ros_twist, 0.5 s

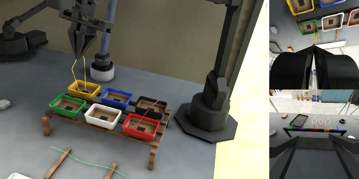R 279 -491 197, 83 16 -53, 23 -97 6, 66. L 328 143 262, 34 -4 -94, 12 99 0, 0. Camera 788 524 542, -76 -35 -54, -46 88 8

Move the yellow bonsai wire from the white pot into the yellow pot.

right_twist: {linear: {x: 0.000, y: 0.000, z: 0.000}, angular: {x: 0.00, y: 0.00, z: 0.00}}
right_gripper: {position: 0.066}
left_twist: {linear: {x: -0.058, y: -0.092, z: -0.013}, angular: {x: -0.02, y: -0.06, z: -0.99}}
left_gripper: {position: 0.000}
